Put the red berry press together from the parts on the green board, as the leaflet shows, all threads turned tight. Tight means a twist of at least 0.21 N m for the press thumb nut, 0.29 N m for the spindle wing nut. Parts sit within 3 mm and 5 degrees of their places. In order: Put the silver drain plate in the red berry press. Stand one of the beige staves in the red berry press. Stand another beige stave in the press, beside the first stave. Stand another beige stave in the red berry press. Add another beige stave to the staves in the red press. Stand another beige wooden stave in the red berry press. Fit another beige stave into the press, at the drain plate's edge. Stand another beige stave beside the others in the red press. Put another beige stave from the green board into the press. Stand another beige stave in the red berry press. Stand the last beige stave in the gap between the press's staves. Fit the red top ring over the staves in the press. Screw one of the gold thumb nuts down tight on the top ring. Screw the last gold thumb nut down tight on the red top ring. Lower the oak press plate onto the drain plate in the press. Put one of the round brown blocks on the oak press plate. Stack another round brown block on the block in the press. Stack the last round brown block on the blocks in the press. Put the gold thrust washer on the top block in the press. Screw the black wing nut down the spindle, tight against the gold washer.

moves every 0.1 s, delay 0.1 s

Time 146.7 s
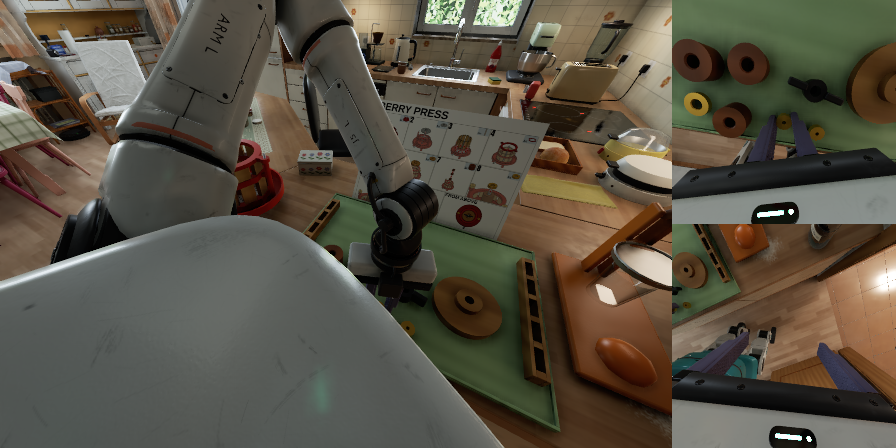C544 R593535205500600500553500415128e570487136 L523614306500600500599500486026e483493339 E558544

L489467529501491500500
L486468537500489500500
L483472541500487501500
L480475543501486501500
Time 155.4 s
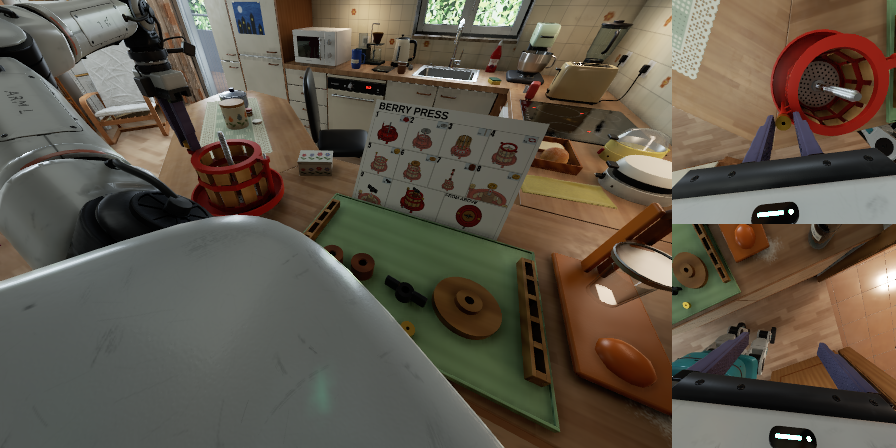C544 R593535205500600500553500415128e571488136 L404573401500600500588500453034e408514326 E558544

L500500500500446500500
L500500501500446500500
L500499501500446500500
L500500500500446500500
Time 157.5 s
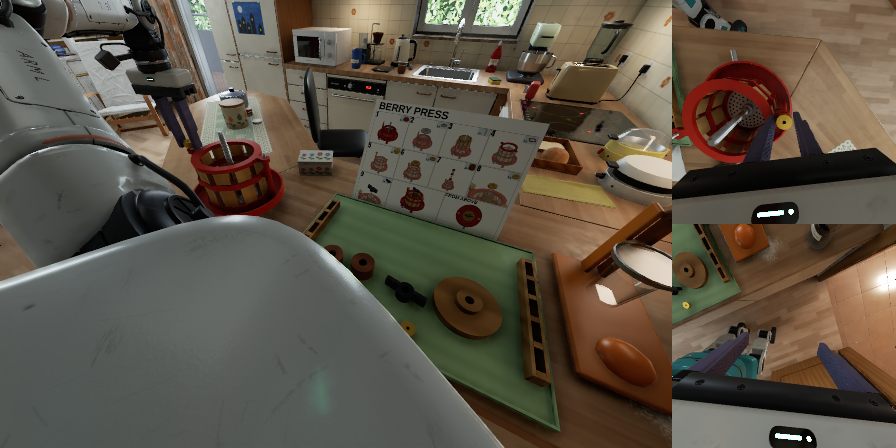C544 R593535205500600500553500415128e571488136 L404573401500600500403500525034e415502327 E558544

hold
hold
L501500500500504499500
L501500500500523499500e495507499
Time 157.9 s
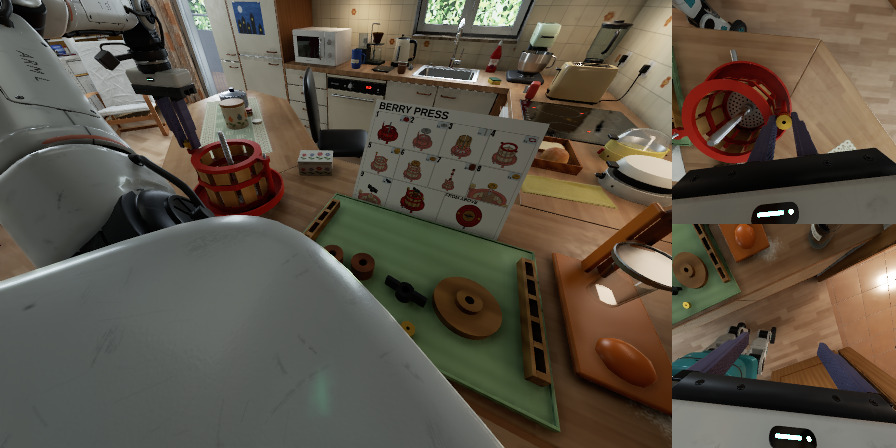C544 R593535205500600500553500415128e571488136 L404573401500600500403500526026e415502327 E558544

L500500500500544500500
L500500500500553500500
L500500500500554500500
L500500500500554500500
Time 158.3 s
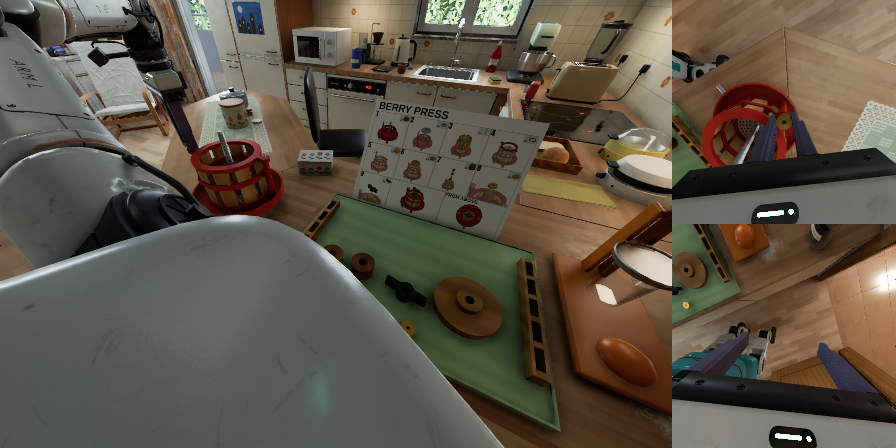C544 R593535205500600500553500415128e571487136 L404573401500600500438500579026e413505326 E558544

L500500500500554500500
L500500500500554500500
L500500500500555500500
L500500501500555500500e495510501
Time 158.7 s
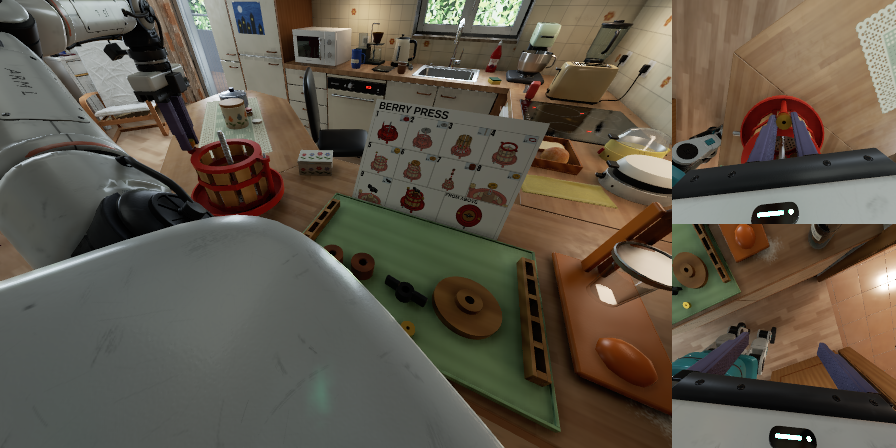C544 R593535205500600500553500415128e571487136 L404573401500600500515500599026e411508326 E558544

L500500501500554500500
L500500501500554500500
L500500501500554500500
L500500501500554500500
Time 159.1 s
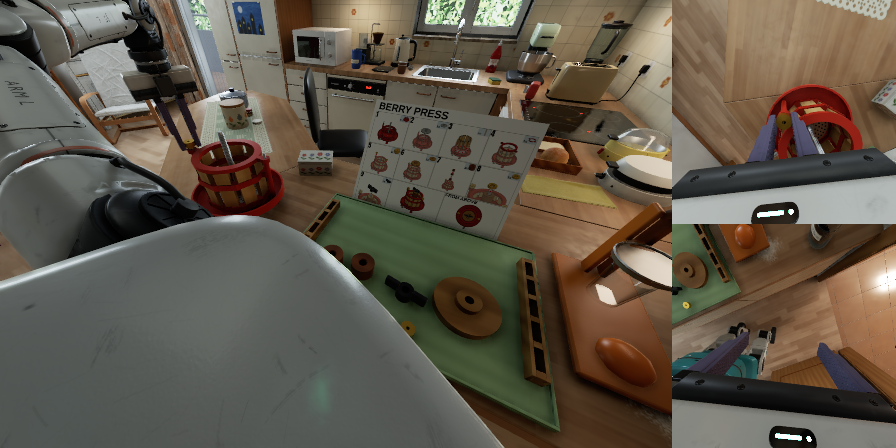C544 R593535205500600500553500415128e571488136 L404573401500600500583500556026e410511326 E558544

L500500501500555500500
L500500501500555500500
L501500501500554500500
L501500501500554500500e498507501
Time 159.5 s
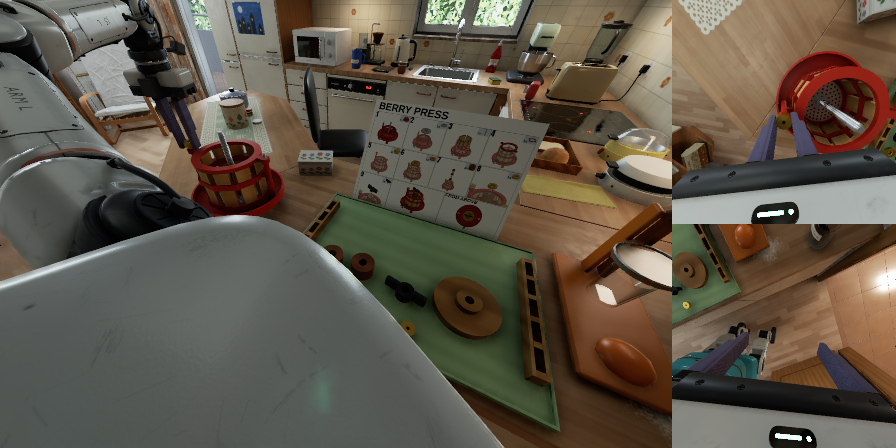C544 R593535205500600500553500415128e571488136 L404573401500600500597500477026e409513326 E558544

L501500501500555500500
L501500501500555500500
L501500501500554500500
L501500501500554499500
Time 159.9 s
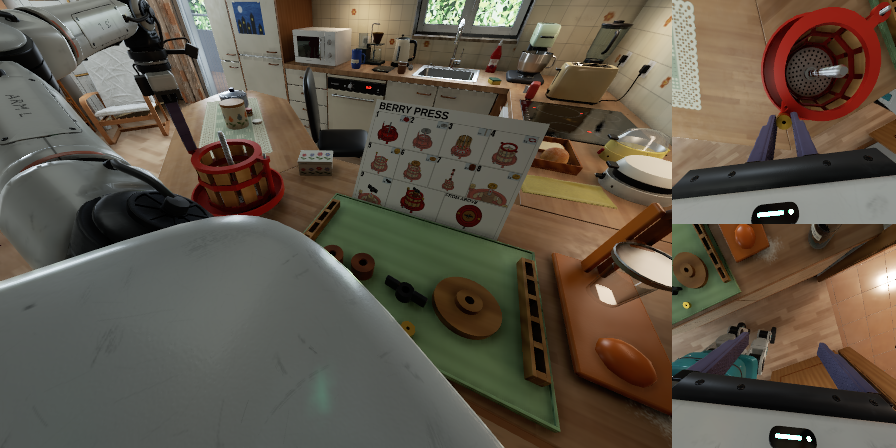C544 R593535205500600500553500415128e571488136 L404573401500600500550500413026e408516327 E558544

L501500501500555499500
L502500501500555500500
L502500501500555500500e499506501
L502500500500554499500
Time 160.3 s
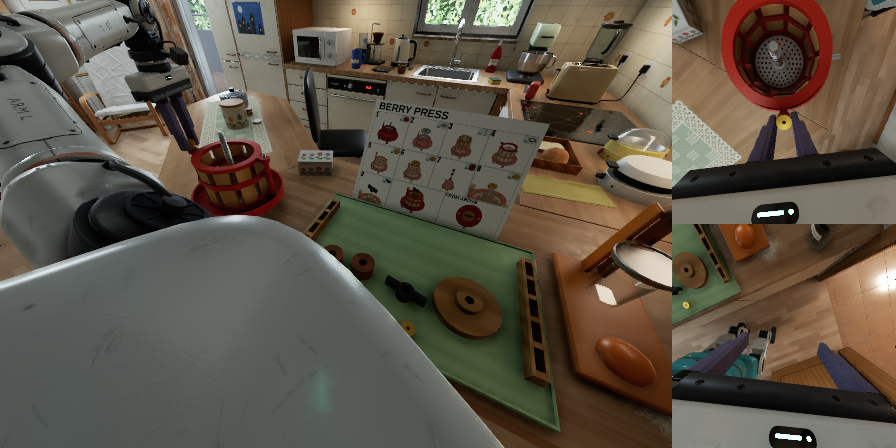C544 R593535205500600500553500415128e571488136 L404573401500600500470500405026e408517327 E558544

L501500500500554499500
L501500500500555500500
L501500500500551500510
L501500500500532500508
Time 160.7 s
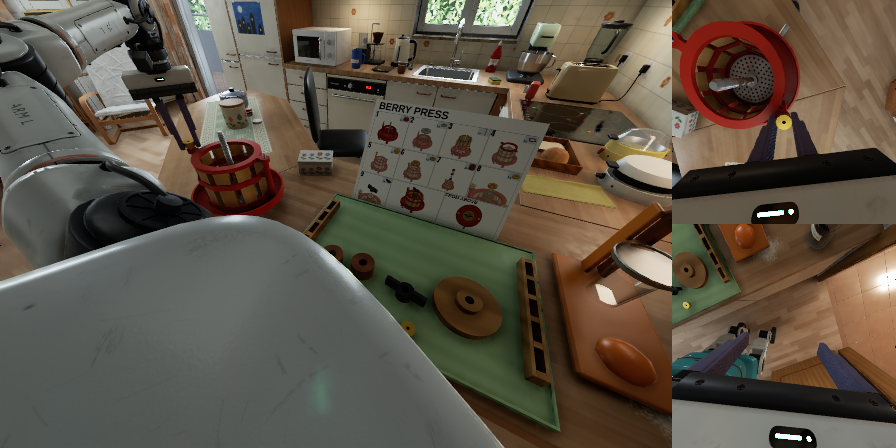C544 R593535205500600500553500415128e571488136 L404573401500600500410500457026e407518327 E558544

hold
hold
hold
hold
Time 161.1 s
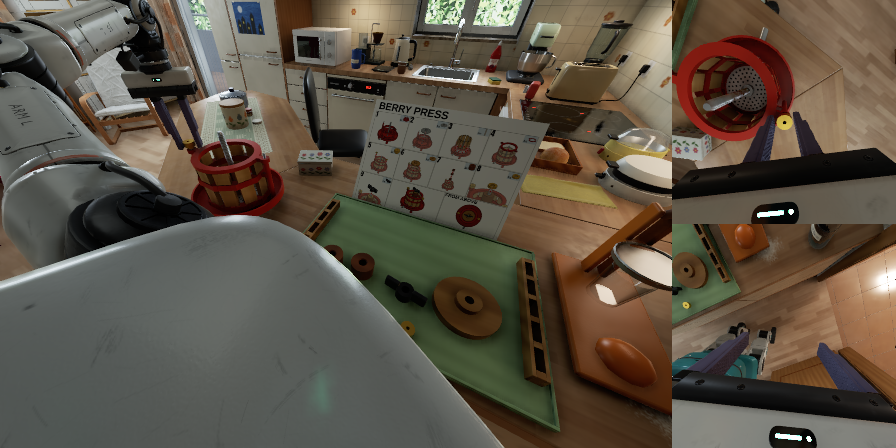C544 R593535205500600500553500415128e571488136 L404573401500600500403500474034e407519327 E558544

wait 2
L500500500500477500500
L500500500500455500500e500501500
L500500500500447500500
L500500500500446499500
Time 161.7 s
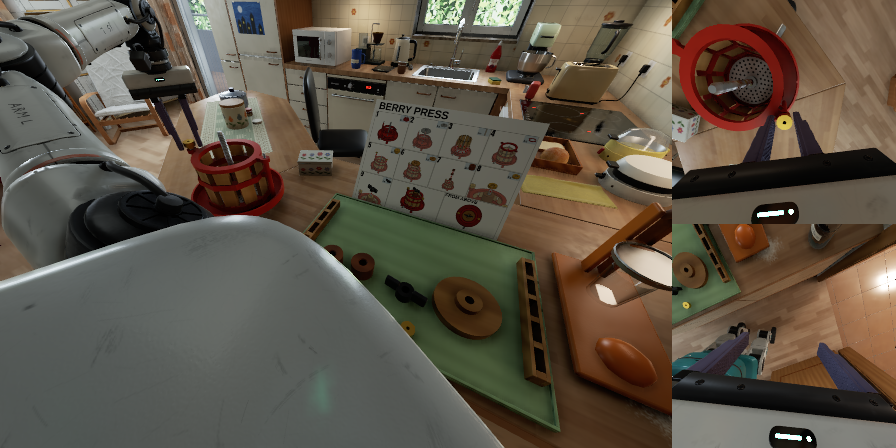C544 R593535205500600500553500415128e571487136 L404573401500600500417500444034e407519327 E558544

L500500500500445500500
L500500500500445500500
L500500500500446500500
L500500500500446500500
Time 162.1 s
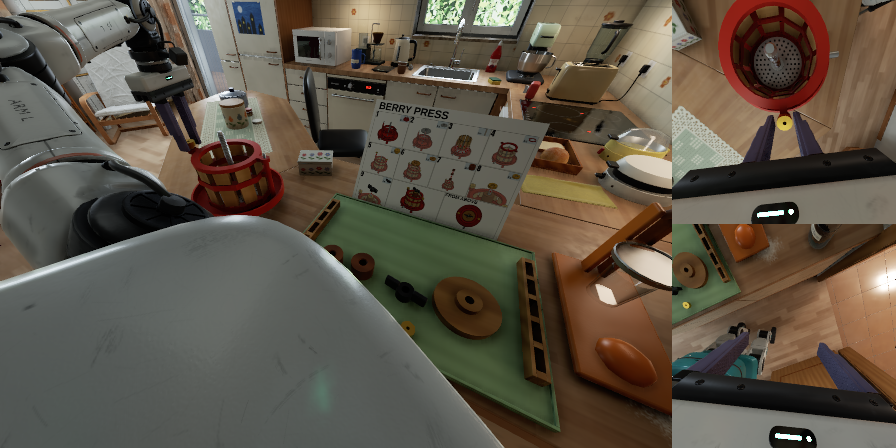C544 R593535205500600500553500415128e571488136 L404573401500600500485500401034e408517327 E558544

L500500500500445500500e500499499
L500500500500445500500
L500500500500446500500
L500499500500446500500
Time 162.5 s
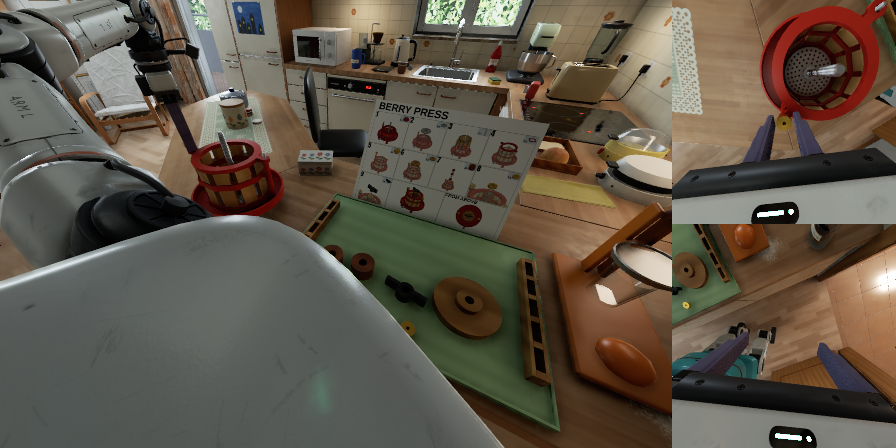C544 R593535205500600500553500415128e571488136 L404573401500600500563500422034e408516327 E558544

L500499500501446500500
L500500500501446500500
L500500500500446500500e501497499
L500500500500445500500
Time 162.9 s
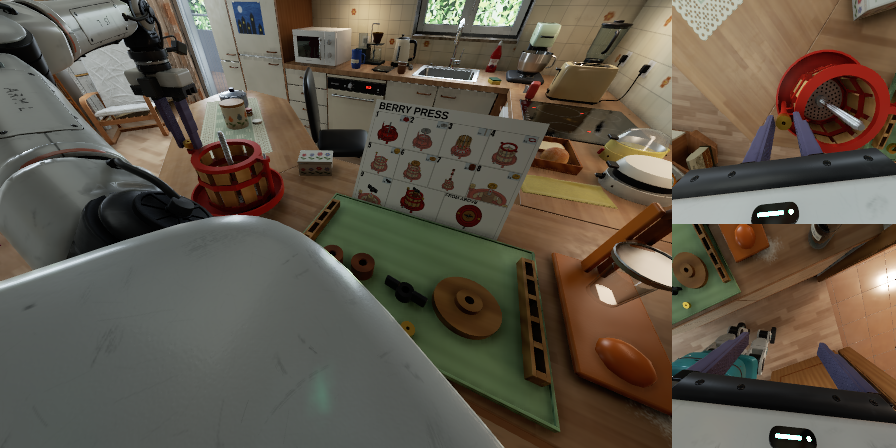C544 R593535205500600500553500415128e571488136 L404573401500600500600500492034e409513326 E558544

L500500500500445500500
L500500500500446500500
L500500500500446500500
L500500500500446500500
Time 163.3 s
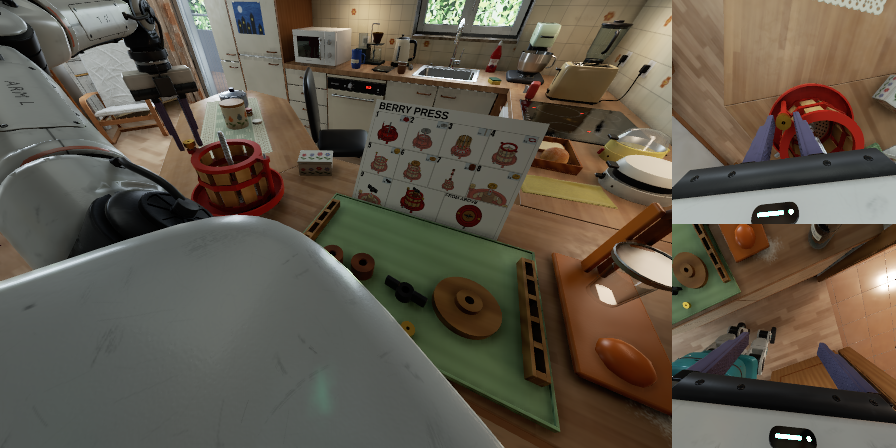C544 R593535205500600500553500415128e571488136 L404573401500600500573500568034e410511326 E558544

L500500500500446500500e502496500
L500500500500446500500
L500500500500445500500
L500499500500445500500
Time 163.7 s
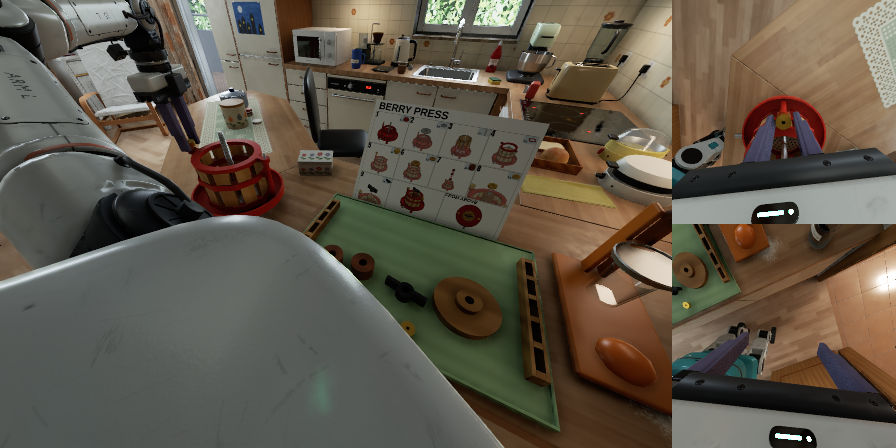C544 R593535205500600500553500415128e571488136 L404573401500600500500500600034e411509326 E558544

L500499500500446500500
L500500500500446500500
L500500500500446500500e504495501
L500500500500449500500
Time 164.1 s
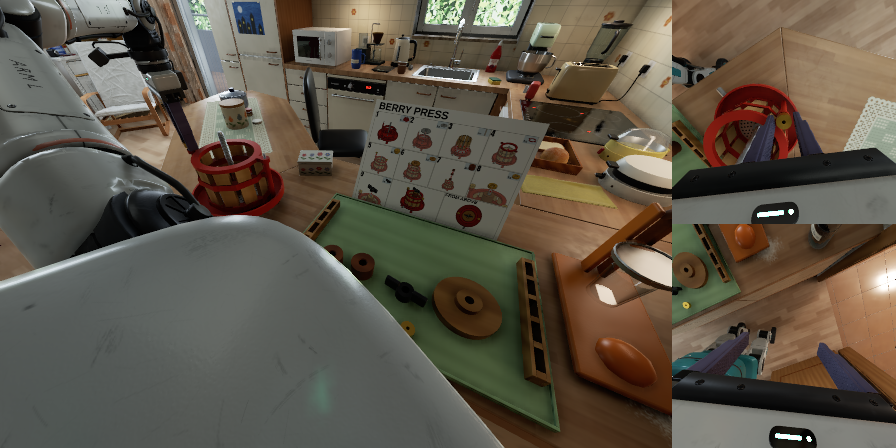C544 R593535205500600500553500415128e571488136 L404573401500600500427500568034e414505326 E558544

L500500500500468499500
hold
L500500500500499500500
L500500500500500500481
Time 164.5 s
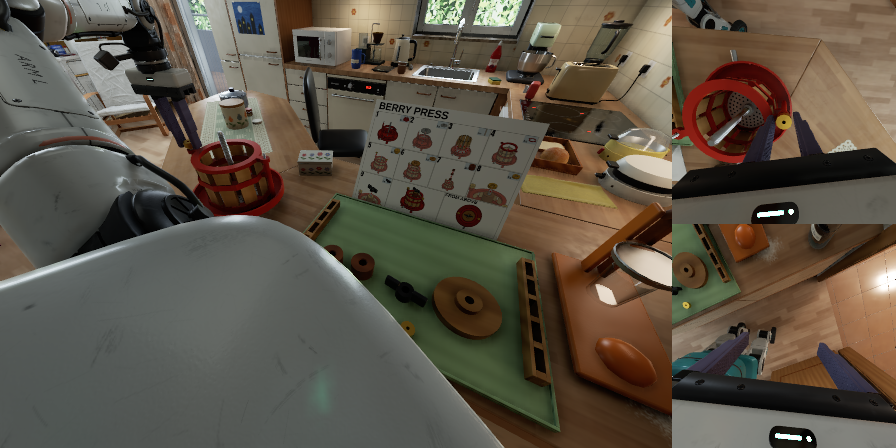C544 R593535205500600500553500415128e571488136 L404573401500600500403500526034e415503327 E558544

hold
hold
hold
L501500500500504500500
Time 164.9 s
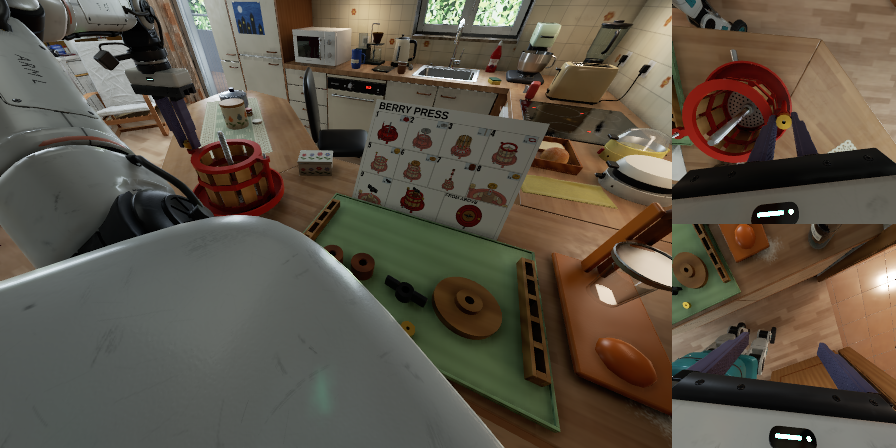C544 R593535205500600500553500415128e571488136 L404573401500600500403500525026e415503327 E558544

L501500500500523500500
L501500500500544500500
L500500500500553500500
L500500500500554500500
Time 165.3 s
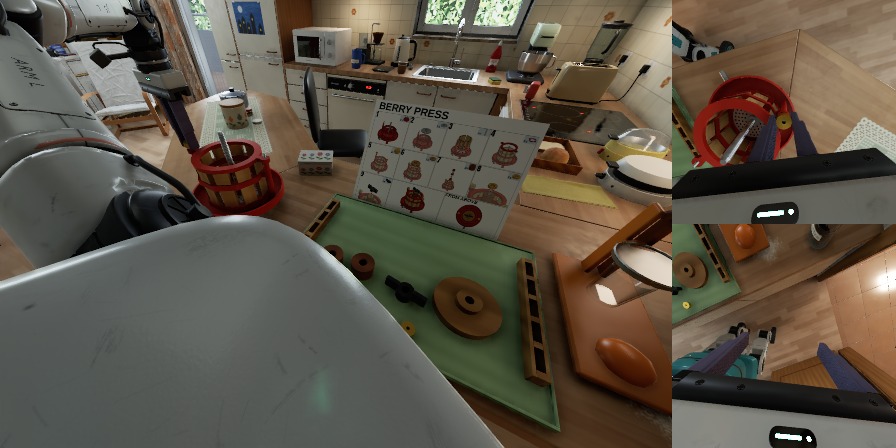C544 R593535205500600500553500415128e571488136 L404573401500600500424500565026e414505326 E558544

L500500500500554500500
L500501500500554500500e494510499
L500500500500554500500
L500500501500555500500
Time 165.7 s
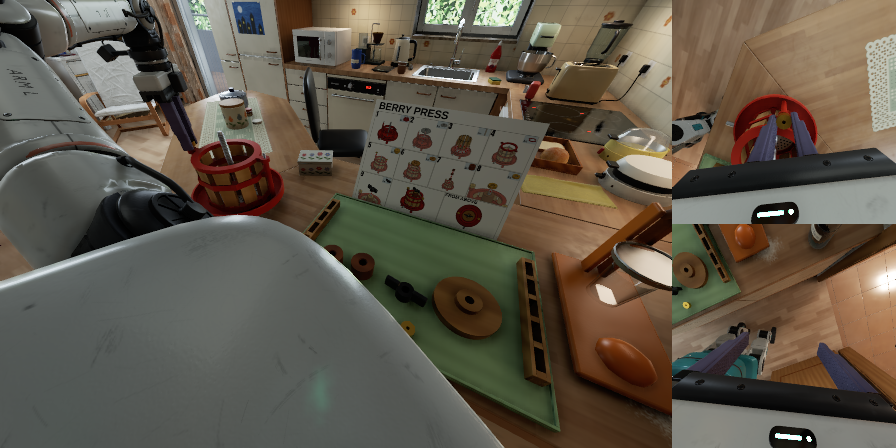C544 R593535205500600500553500415128e571487136 L404573401500600500495500600026e412508326 E558544

L500500501500555500500
L500500501500554500500
L500501501500554500500
L500501501500555500500
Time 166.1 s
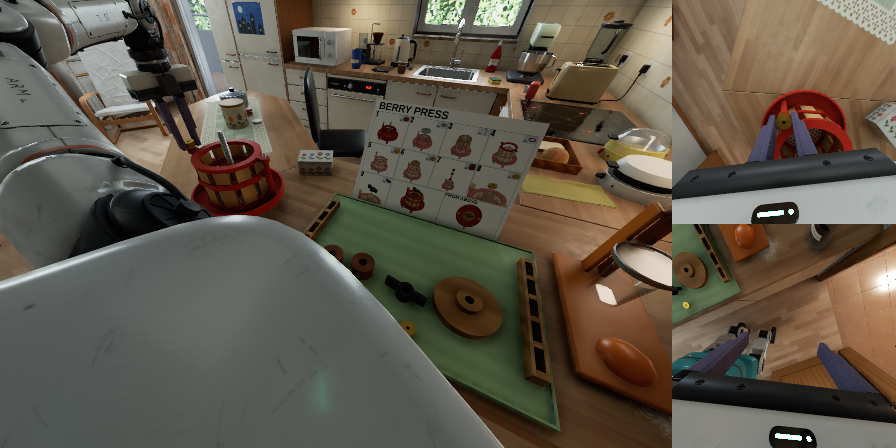C544 R593535205500600500553500415128e571487136 L404573401500600500570500572026e410510326 E558544

L500500501500555500500
L500500501500554500500e497507501
L500500501500554500500
L501500501500554500500
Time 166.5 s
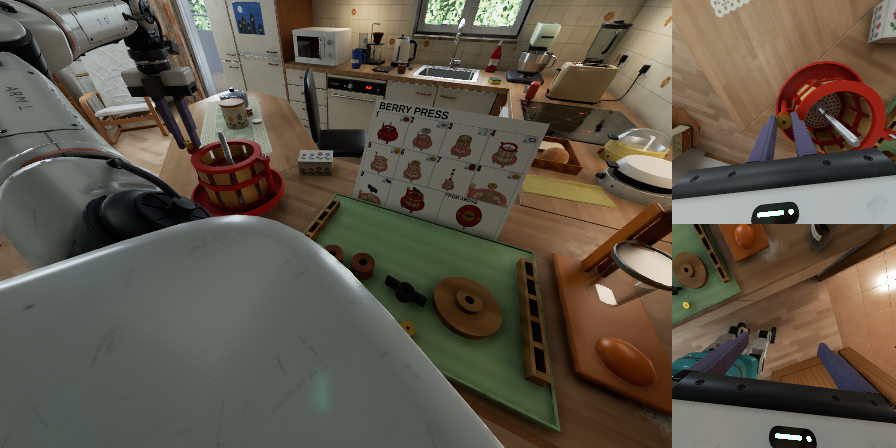C544 R593535205500600500553500415128e571488136 L404573401500600500600500498026e409513326 E558544

L501501501500554500500
L501501501500555499500
L501501501500555499500
L501500501500554500500
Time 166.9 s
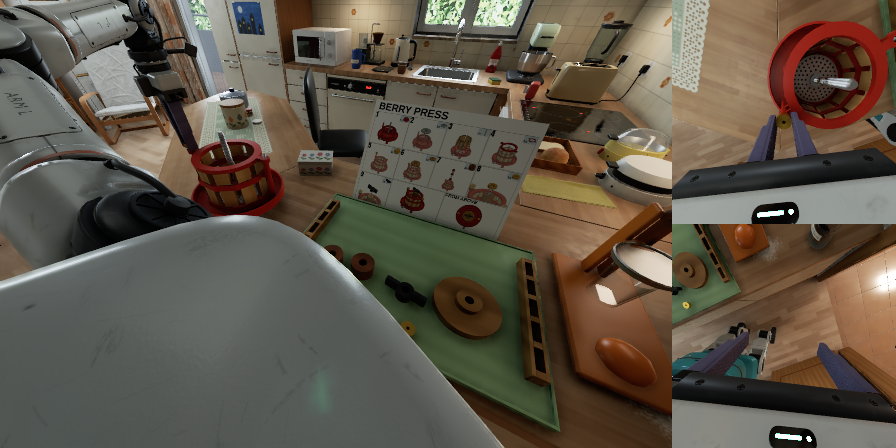C544 R593535205500600500553500415128e571488136 L404573401500600500566500425026e408515326 E558544

L501500501500554500500e498508501
L501501501500555500500
L501501501500555500500
L501501501500554500500
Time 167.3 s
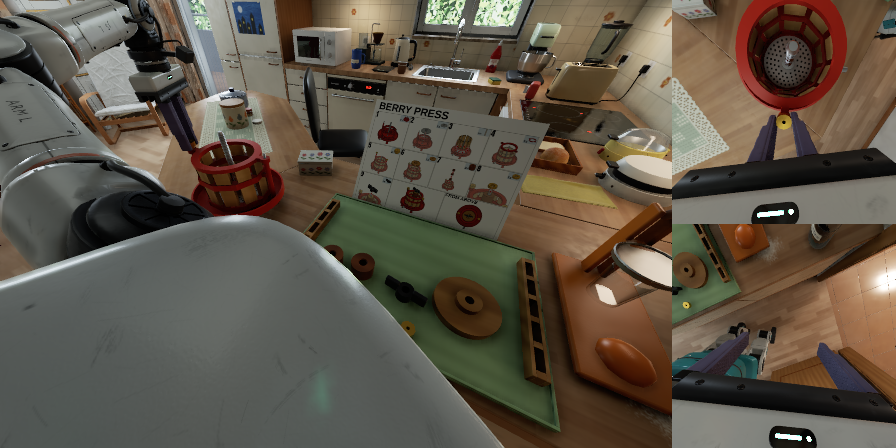C544 R593535205500600500553500415128e571488136 L404573401500600500490500401026e407517327 E558544

L501501500500554500500
L501500500500555500500
L501501500500555500500
L501501500500551500510
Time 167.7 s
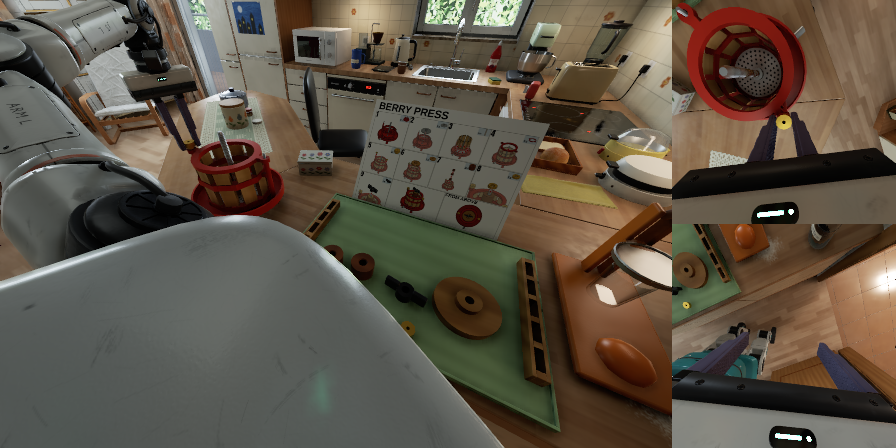C544 R593535205500600500553500415128e571488136 L404573401500600501420500440026e407518327 E558544

L501500500500532500508
hold
hold
hold
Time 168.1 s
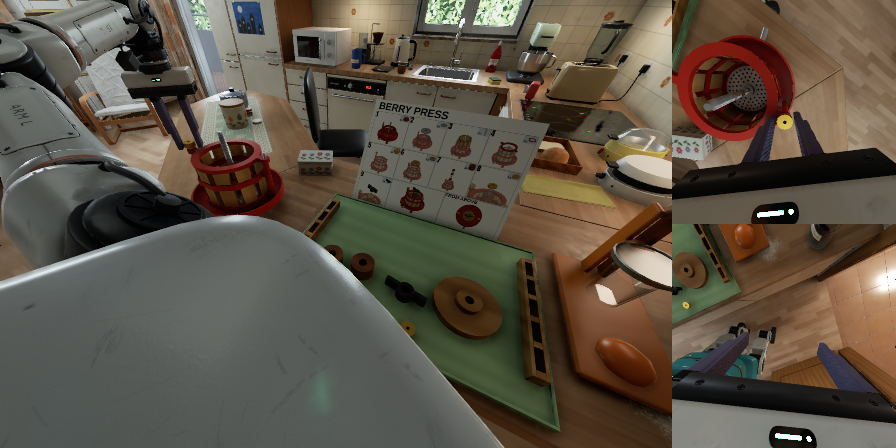C544 R593535205500600500553500415128e571488136 L404573401500600500403500474036e407519327 E558544

hold
hold
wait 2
L500500500499477500500e501503501
L500500500499455500500
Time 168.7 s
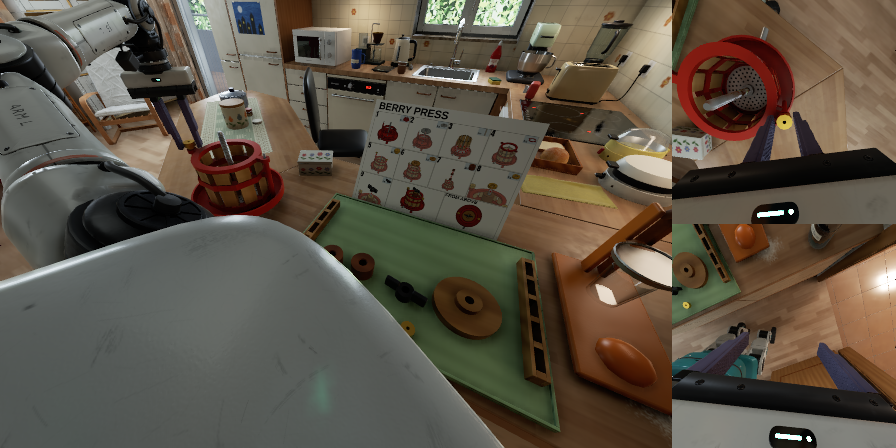C544 R593535205500600500553500415128e571488136 L404573401500600501403500474034e407519327 E558544

L501501500500447500500
L500500500500446500500
L499499500500445500500
L500500500500445500500
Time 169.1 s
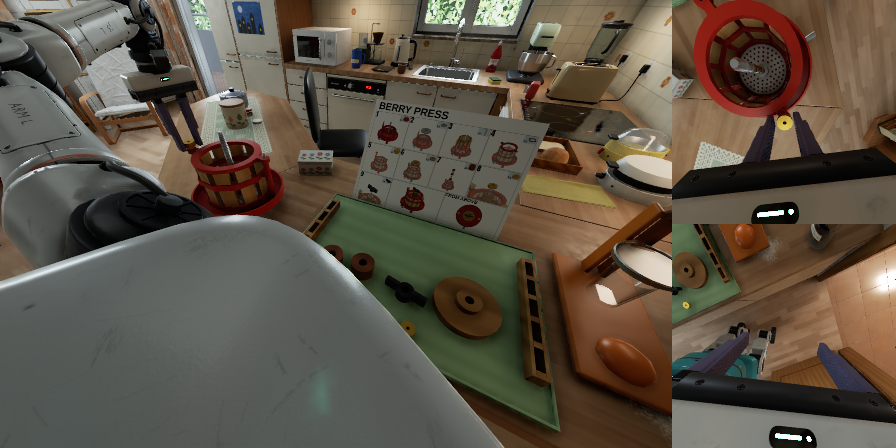C544 R593535205500600500553500415128e571488136 L404573401500600500446500416034e407518327 E558544

L500501500500446500500e500498499
L500500500500446500500
L500500500500445500500
L500500500500445500500
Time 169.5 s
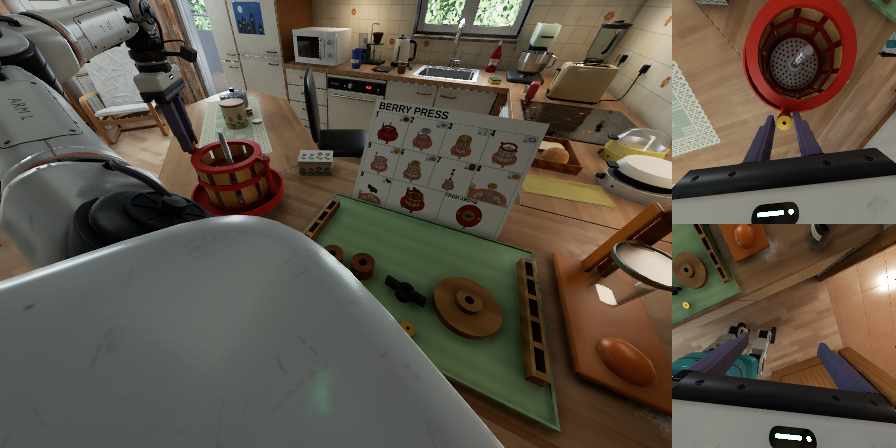C544 R593535205500600500553500415128e571488136 L404573401500600500526500403034e408517327 E558544

L500500500500446500500e500498499
L500499500501446500500
L500500500500446500500
L500500500500446500500
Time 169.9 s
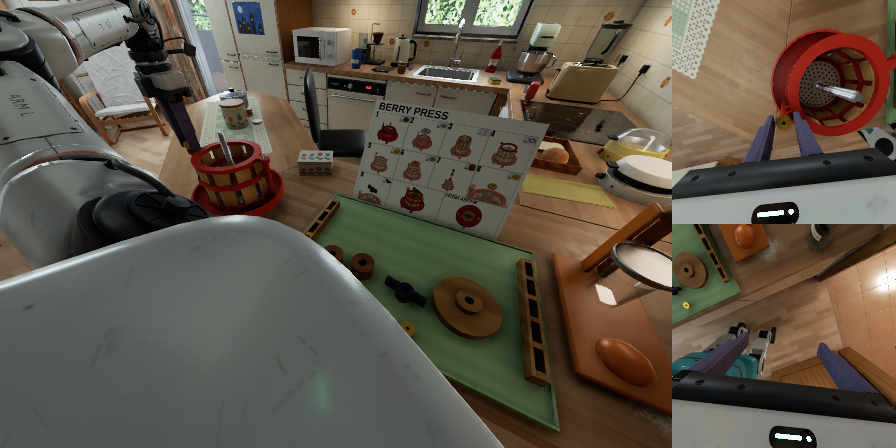C544 R593536205500600500553500415128e571488136 L404573401500600500588500453034e408515326 E558544

L501500501500446500500
L500500500500445500500
L499500500500445500500e501497499
L500500500500446500500
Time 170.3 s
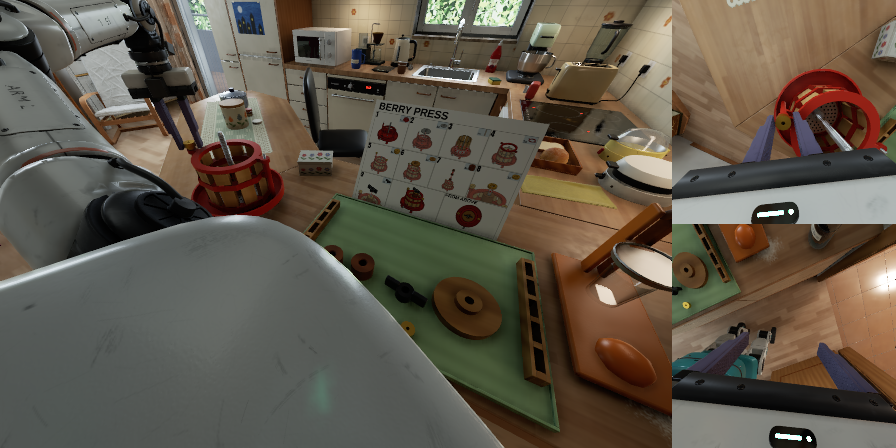C544 R593536205500600500553500415128e571488136 L404573401500600500594500533034e409512326 E558544

L501500500500446500500
L500500500500446500500
L500499500500446500500
L500500500500446500500
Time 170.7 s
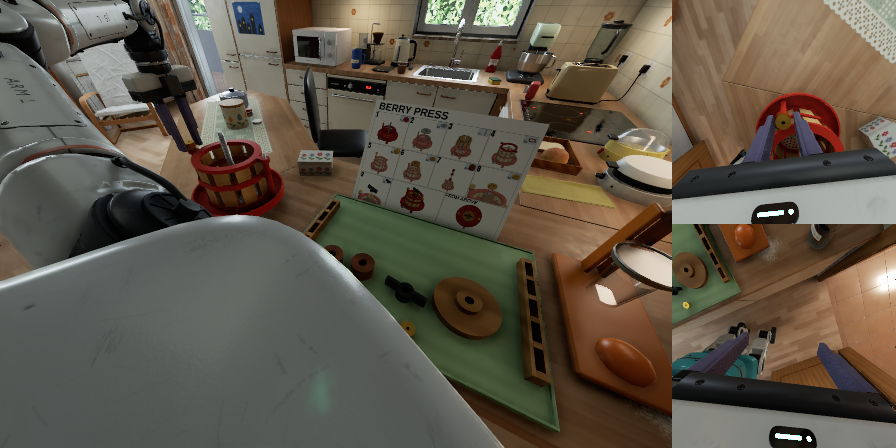C544 R593536205500600500553500415128e571488136 L404573401500600500540500592034e410510326 E558544

L500500500500445500500e503495500
L500500500500445500500
L500500500500446500500
L500500500500446500500
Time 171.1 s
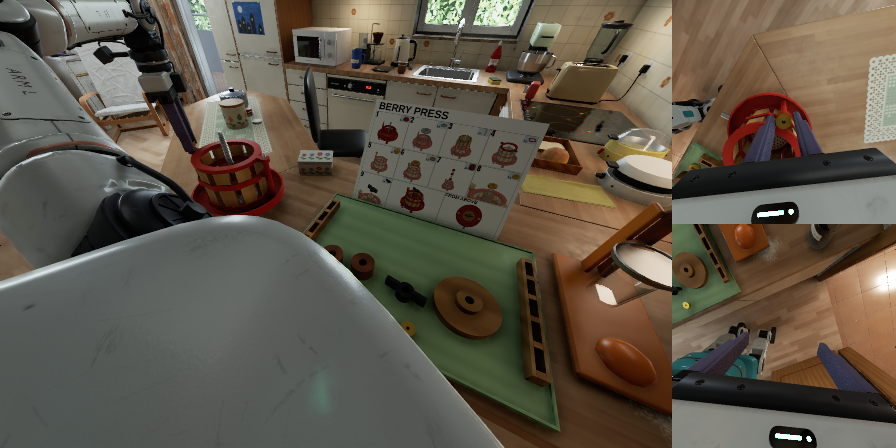C544 R593535205500600500553500415128e571488136 L404573401500600500460500592034e412507326 E558544

L500500500500446500500
L500500500500449500500e504495501
L500499500500468499500
hold
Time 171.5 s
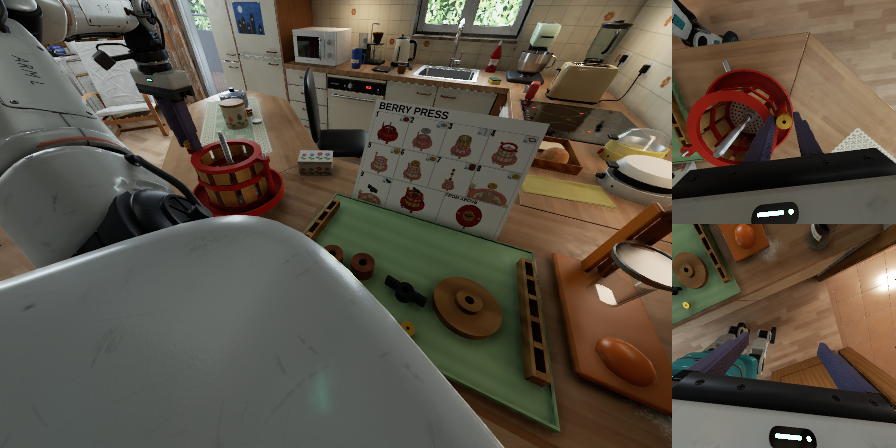C544 R593535205500600500553500415128e571487136 L404573401500600500406499535034e414504326 E558544

hold
L500501500500500500481
hold
hold
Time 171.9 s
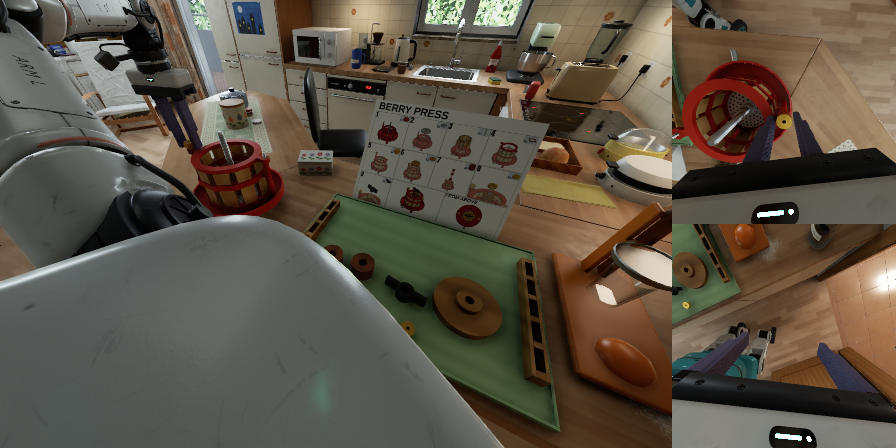C544 R593535205500600500553500415128e571488136 L404573401500600500403500525034e414504326 E558544

hold
hold
hold
L500500499499504500500
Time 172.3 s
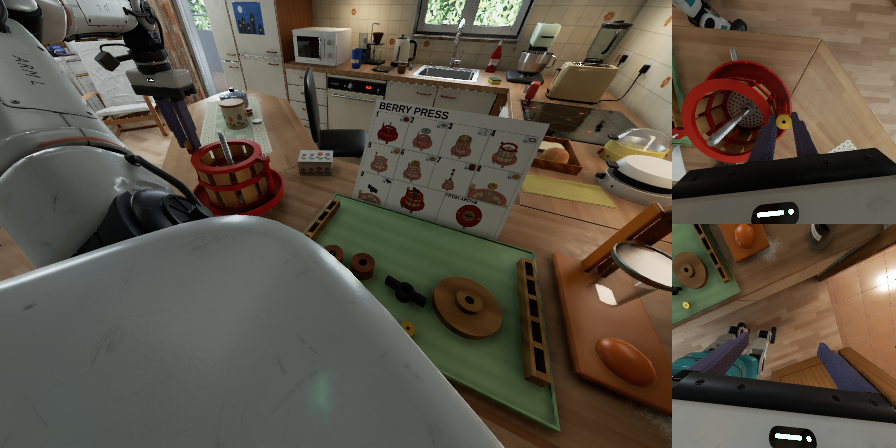C544 R593535205500600500553500415128e571488136 L404573401500600501403500525026e414504326 E558544

L500500499500523500500
L500500499500544500500
L500500500500553500500
L500500500500554500500
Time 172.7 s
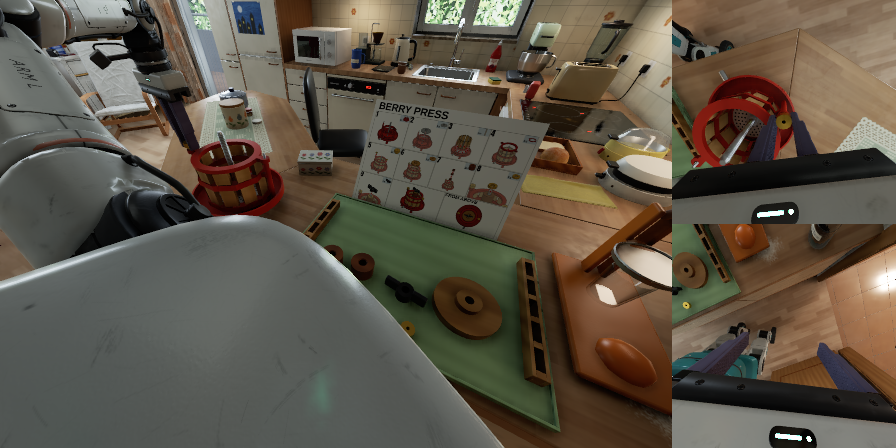C544 R593535205500600500553500415128e571488136 L404573401500600500424500565026e413505326 E558544

L500500500500554500500
L500500500500554500500e495509500
L500500500500554500500
L499500500500555500500
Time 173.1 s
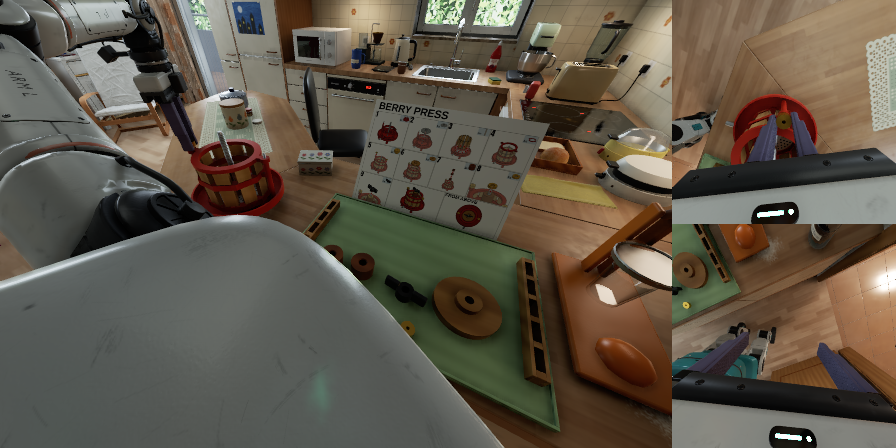C544 R593535205500600500553500415128e571487136 L404573401500600500495500600026e411508326 E558544

L499500501500555500500
L499500501500554500500
L500500501500554500500
L500500501501554500500
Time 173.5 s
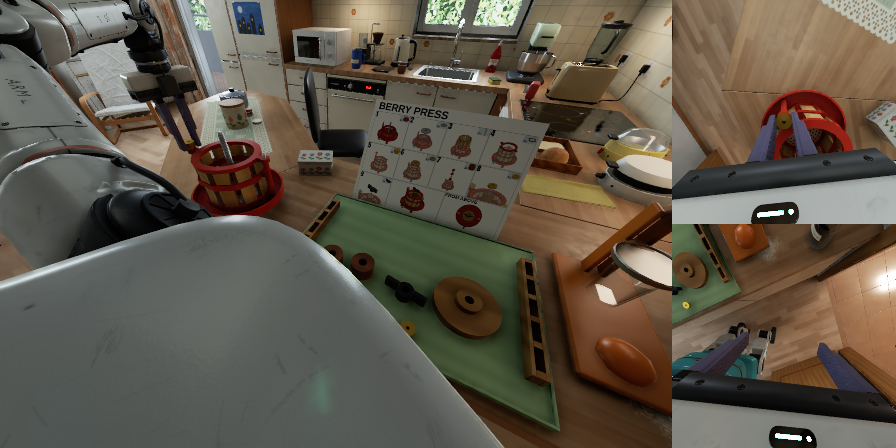C544 R593535205500600500553500415128e571488136 L404573401500600500570500572026e410511326 E558544

L500500502501554500500e496508500
L500500502501555500500
L500500502501555500500
L500500502500554500500
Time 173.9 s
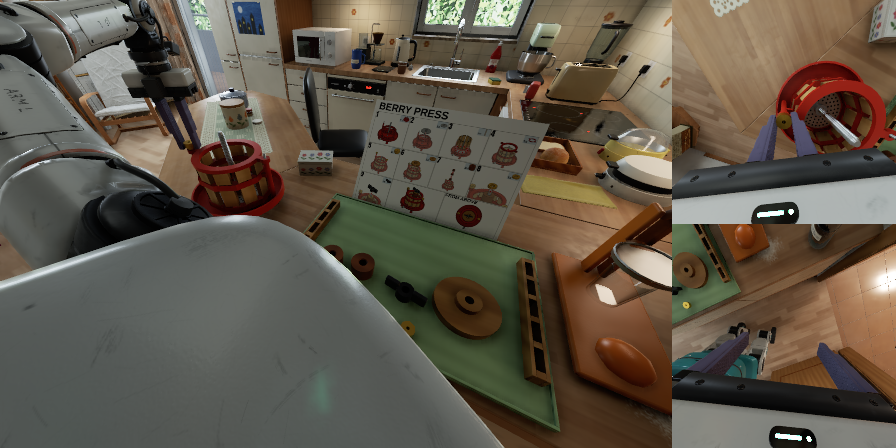C544 R593535205500600500553500415128e571488136 L404573401500600500600500497026e409514326 E558544

L501500502500554500500
L501500502501555499500
L501500502501555499500
L501500502500554499500
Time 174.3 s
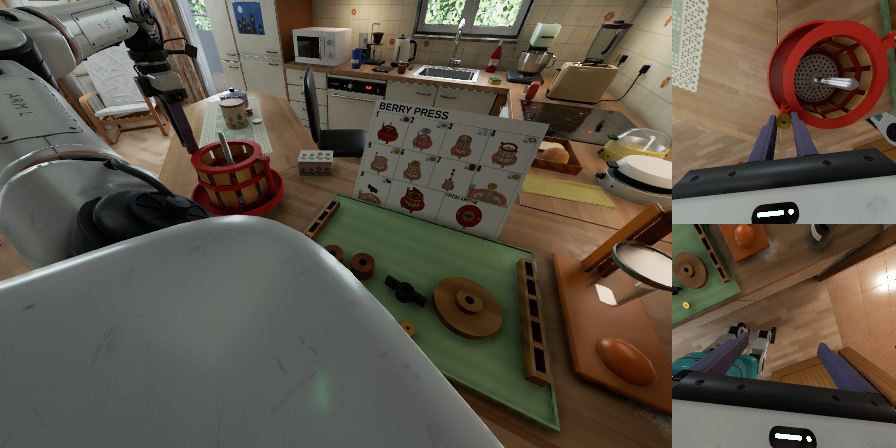C544 R593535205500600500553500415128e571488136 L404573401500600500566500425026e408515326 E558544

L502500501500554500500e498507501
L502500501500555500500
L502500501500555499500
L502500501500555499500
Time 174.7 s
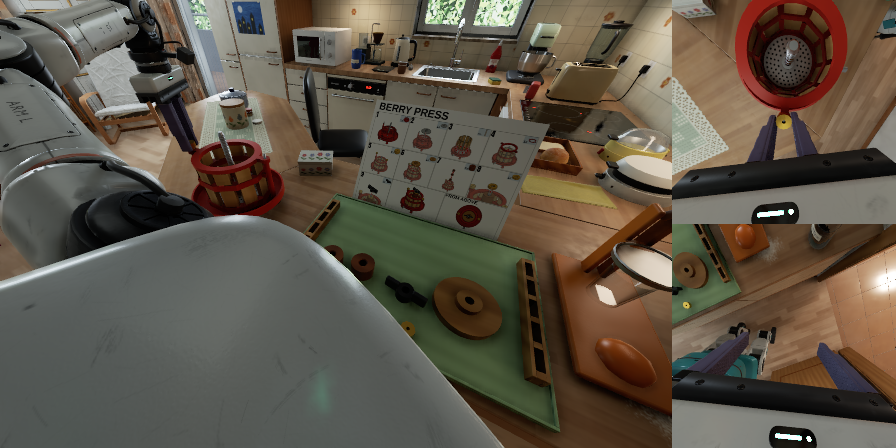C544 R593536205500600500553500415128e571488136 L404574401500600500490500400026e407518327 E558544

L502500500500555499500
L502500500500554500500
L502500500500554500500
L502500500500551500510e499507502
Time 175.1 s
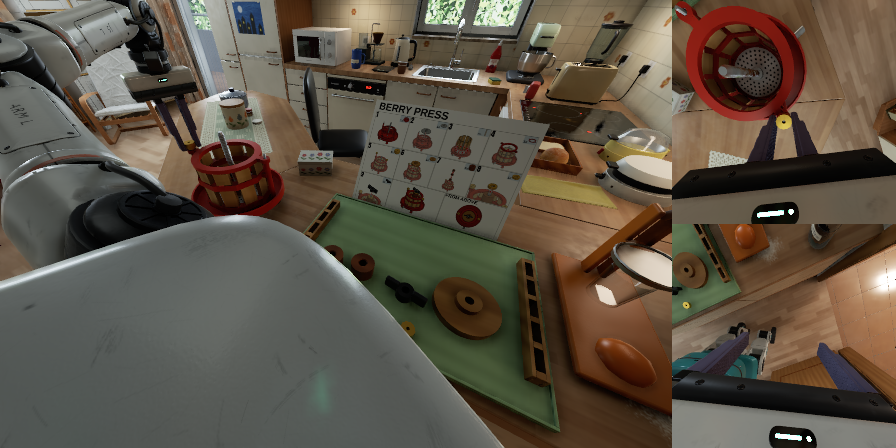C544 R593536205500600500553500415128e571488136 L404574401500600500421500439026e407519327 E558544

L501500500500532500507
hold
L501500499500502500500
hold
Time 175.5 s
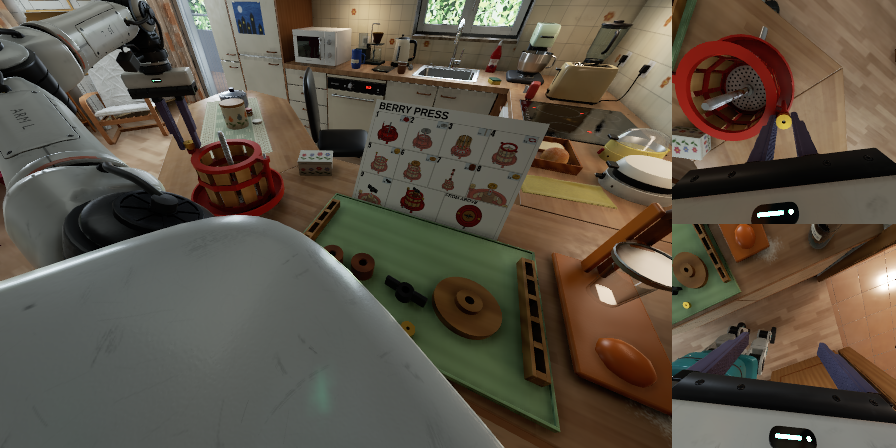C544 R593535205500600500553500415128e571488136 L404573401500600500403500474031e407520327 E558544

hold
hold
hold
L500500500500478500500
L500500500500456500500
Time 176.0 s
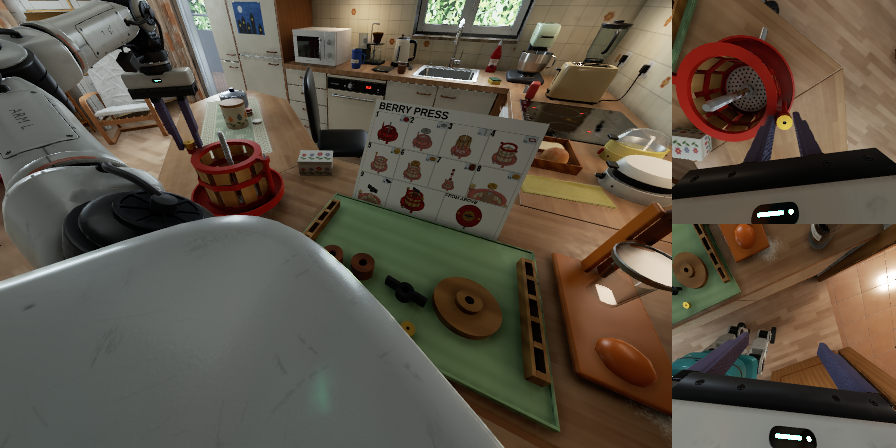C544 R593535205500600500553500415128e571488136 L404574401500600500404500470033e407520327 E558544

L500500500500448500500
L500500500500448499500
L500500500500448499500
L500500500500448500500
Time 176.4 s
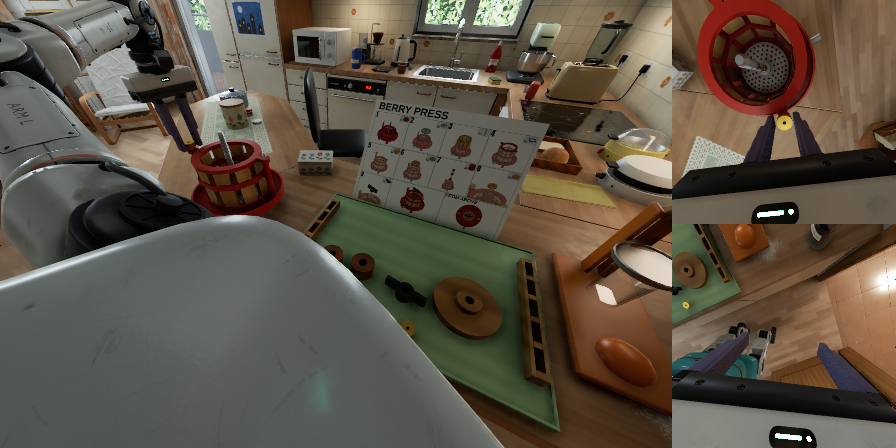C544 R593535205500600500553500415128e571488136 L404573401500600500452500412033e407518327 E558544

L500500500500448500500
L500500500500449500500e500500500
L500499500500449500500
L500500501500448500500
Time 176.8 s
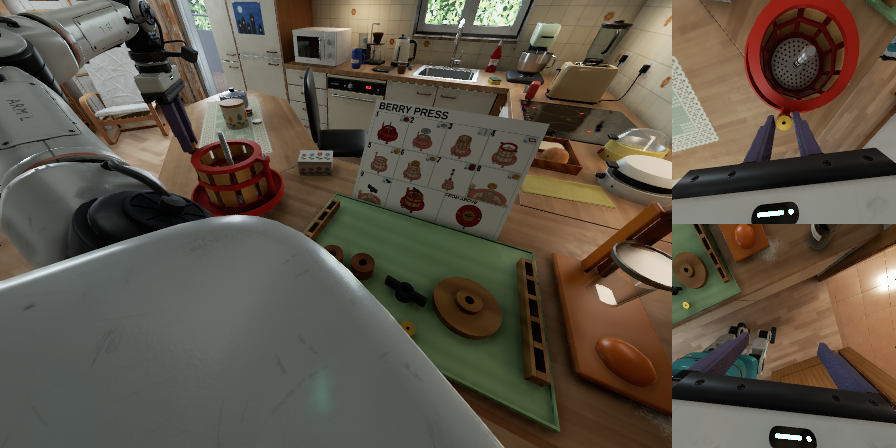C544 R593535205500600500553500415128e571488136 L404573401500600500528500404033e407517327 E558544

L500500500500448500500
L500500500500448500500
L500500500500448500500
L500500500500448500500
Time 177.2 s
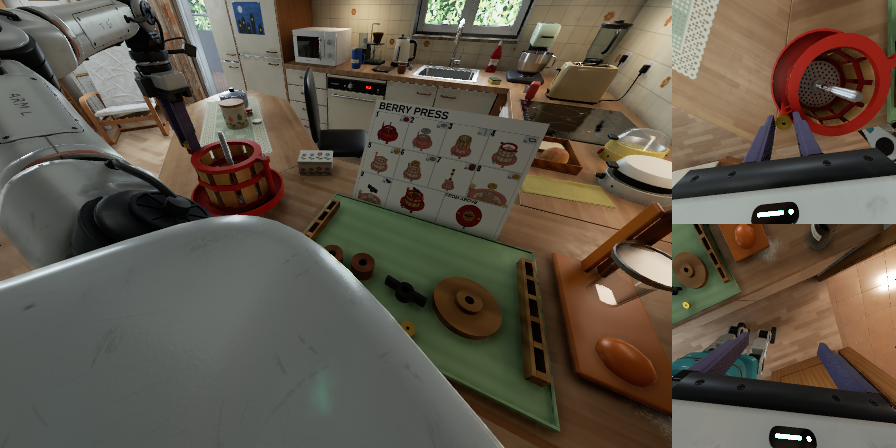C544 R593535205500600500553500415128e571488136 L404573401500600500588500452033e408515327 E558544

L500500500501448500500e499498499
L500500500501448500500
L500500500500448500500
L500500500500448500500
